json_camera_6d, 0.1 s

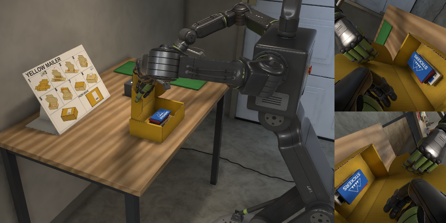R -22 -146 1649, -42 68 60, -40 46 -79, 35, tips 14 8 124, 21 60 125, 4 56 126, -13 53 121, -27 59 109. L -102 -65 1500, -43 68 60, -45 41 -79, 37, tips 14 -7 124, 21 -60 125, 4 -57 125, -13 -55 122, -27 -62 109. Base. Camera 1655, 1 -88 -48
{"right": {"position": [-0.022, -0.146, 1.649], "rotation": [0.812, 0.578, -0.079, -0.402, 0.457, -0.794], "gripper": 0.035, "thumb": [0.014, 0.008, 0.124], "index": [0.021, 0.060, 0.125], "middle": [0.004, 0.056, 0.126], "ring": [-0.013, 0.053, 0.121], "little": [-0.027, 0.059, 0.109]}, "left": {"position": [-0.102, -0.065, 1.500], "rotation": [0.783, 0.607, -0.131, -0.452, 0.413, -0.791], "gripper": 0.037, "thumb": [0.014, -0.007, 0.124], "index": [0.021, -0.060, 0.125], "middle": [0.004, -0.057, 0.125], "ring": [-0.013, -0.055, 0.122], "little": [-0.027, -0.062, 0.109]}, "base": [0.000, 0.000, 0.000]}

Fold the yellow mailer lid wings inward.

{"right": {"position": [-0.020, -0.146, 1.650], "rotation": [0.797, 0.597, -0.097, -0.418, 0.427, -0.802], "gripper": 0.029, "thumb": [0.015, 0.011, 0.124], "index": [0.021, 0.055, 0.125], "middle": [0.004, 0.051, 0.125], "ring": [-0.013, 0.051, 0.122], "little": [-0.027, 0.054, 0.109]}, "left": {"position": [-0.101, -0.064, 1.498], "rotation": [0.792, 0.602, -0.106, -0.438, 0.438, -0.785], "gripper": 0.031, "thumb": [0.015, -0.009, 0.124], "index": [0.021, -0.056, 0.125], "middle": [0.004, -0.052, 0.125], "ring": [-0.013, -0.051, 0.122], "little": [-0.027, -0.057, 0.109]}, "base": [0.000, 0.000, 0.000]}
